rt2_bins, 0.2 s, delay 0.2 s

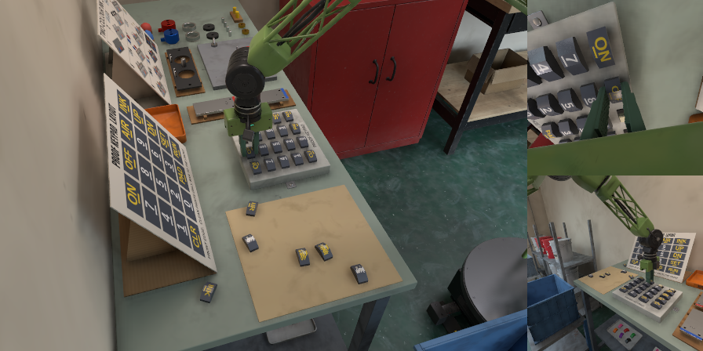R 1005 -142 884, 0 0 -100, 98 20 0, 20. Base. Camera 1039 675 1613, -6 -71 -70, -100 9 0

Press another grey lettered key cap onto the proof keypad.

0 128 128 128 128 127 128 180 128 128 128
